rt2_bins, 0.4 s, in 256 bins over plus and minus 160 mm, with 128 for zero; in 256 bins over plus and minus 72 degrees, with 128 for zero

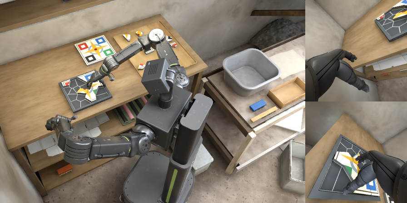R 533 -99 66, 1 0 -100, 77 64 0, 81, tips 13 -8 104, 20 87 105, 6 88 105, -8 33 55, -18 33 50. L 519 270 110, 0 -1 -100, -98 18 0, 79, tips 13 7 104, 20 -85 106, 5 -85 105, -8 -34 55, -18 -33 50. Base. Camera -242 790 1492, 25 -54 -80, -87 -48 6

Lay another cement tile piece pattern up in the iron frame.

0 112 45 128 128 128 134 0 128 128 128 128 128 128 128 128 128 128 128 128 128 128 128 128 128 128 128 128 128 5 128 128 128 128 128 128 128 128 128 128 128 128 128 128 128 128 128 128
